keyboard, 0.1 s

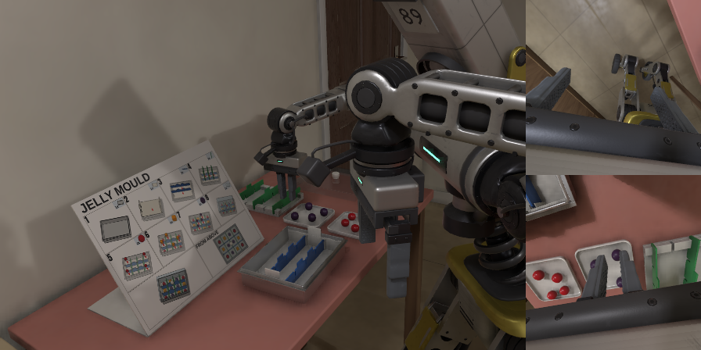R 21 552 1185, 0 100 0, -83 0 56, 18. L 117 331 508, 0 100 0, -7 0 100, 110. Base. Camera 647, -3 38 92, 100 8 0

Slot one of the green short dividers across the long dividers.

R> a1 w24
